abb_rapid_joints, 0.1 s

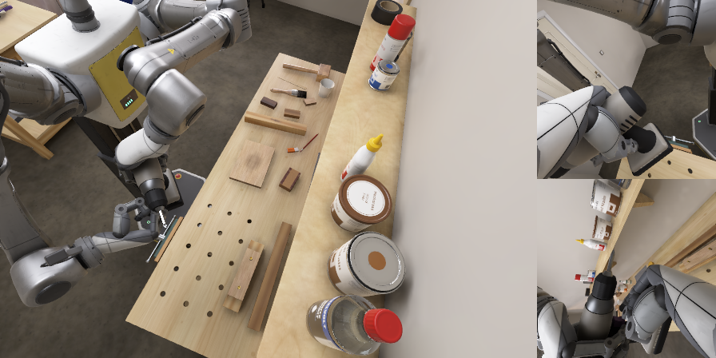R joints 139 53 141 127 64 98 126, 448 -344 525, -11 98 14, 85 17 -51, 0, tips 23 48 87, 19 52 135, 6 47 80, -11 43 71. L joints 114 10 -63 78 134 -72 -44, 401 -295 523, 0 0 -100, 74 67 0, 25, tips 14 -23 133, 26 -63 135, 6 -66 135, -12 -58 130. Torso joints 941. Camera 721 -499 1054, -8 49 -87, 93 34 10
T_ROB_R: MoveAbsJ [139.3,53.3,141.5,127.2,64.2,97.5,126.1], vmax, fine, tool0;
T_ROB_R: g_MoveTo 0.0;
T_ROB_R: Set_thumb [22.6,48.1,86.8];
T_ROB_R: Set_index [18.8,52.2,134.7];
T_ROB_R: Set_middle [6.5,46.8,80.3];
T_ROB_R: Set_ring [-10.6,43.3,71.1];
T_ROB_L: MoveAbsJ [113.9,9.6,-62.8,77.7,133.8,-71.9,-44.4], vmax, fine, tool0;
T_ROB_L: g_MoveTo 25.4;
T_ROB_L: Set_thumb [14.1,-22.8,133.5];
T_ROB_L: Set_index [25.9,-63.1,134.5];
T_ROB_L: Set_middle [5.8,-65.6,135.1];
T_ROB_L: Set_ring [-11.6,-57.8,130.3];
Set_torso [940.8];

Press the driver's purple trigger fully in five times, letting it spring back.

T_ROB_R: MoveAbsJ [139.8,53.0,141.3,129.1,64.0,97.4,125.2], vmax, fine, tool0;
T_ROB_R: Set_thumb [22.8,48.7,87.3];
T_ROB_R: Set_index [18.9,52.0,134.8];
T_ROB_R: Set_middle [6.6,46.6,80.1];
T_ROB_R: Set_ring [-10.6,43.3,71.0];
T_ROB_L: MoveAbsJ [114.2,9.9,-62.7,78.1,133.7,-71.6,-44.2], vmax, fine, tool0;
T_ROB_L: g_MoveTo 10.3;
T_ROB_L: Set_thumb [6.1,-62.7,118.4];
T_ROB_L: Set_index [21.8,-44.3,126.0];
T_ROB_L: Set_middle [5.5,-51.2,128.3];
T_ROB_L: Set_ring [-11.4,-55.0,129.3];
